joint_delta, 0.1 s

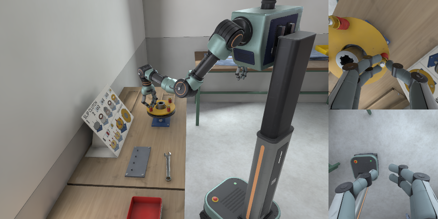R joints -8 28 121 29 -109 105, 363 -321 1040, 0 0 -100, 0 -100 0, 22, tips 0 -20 145, 12 19 146, -12 19 147. L joints 23 21 75 23 -99 -100, 528 378 997, -1 -7 -100, 8 99 -7, 7, tips 0 13 144, 12 -11 147, -12 -10 146. Torso joints 931. Base. Camera -561 1053 1699, 70 -51 -50, -60 -80 -4

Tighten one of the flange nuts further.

R500500500500500500499t500500500i500499499m500500500 L498499505496497497503t500502500i500498500m500498500
